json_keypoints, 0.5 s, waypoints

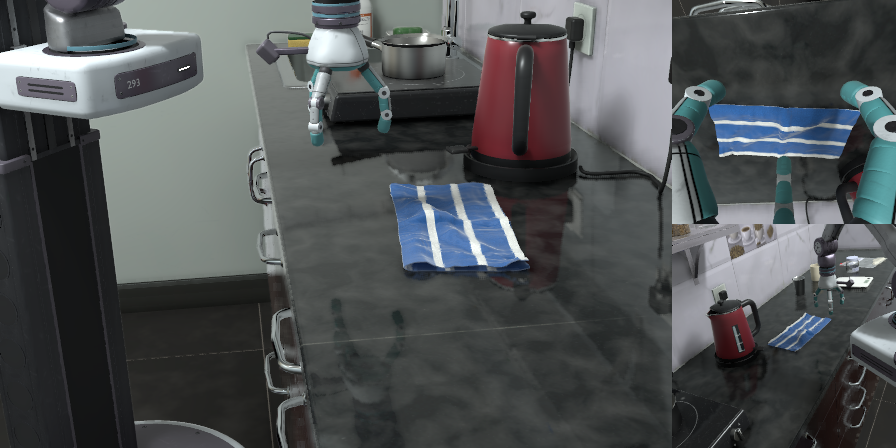R 453 5 143, 1 0 -100, 1 100 0, 98, tips 0 -57 123, 48 28 123, -48 28 123. Camera 948 -949 429, -43 82 -36, 89 46 -2
{"arm": {"points": [452.2, 5.5, 263.2, 452.3, -53.8, 143.3, 453.5, 64.5, 143.2], "thumb": [0.0, -56.7, 123.3], "index": [47.9, 27.6, 123.1], "middle": [-48.2, 27.8, 123.4]}}

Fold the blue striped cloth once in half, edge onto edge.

{"arm": {"points": [492.4, 33.0, 226.9, 493.1, -13.0, 106.9, 494.1, 78.9, 106.9], "thumb": [0.0, -43.7, 123.3], "index": [35.8, 20.0, 122.9], "middle": [-35.7, 20.9, 123.3]}}
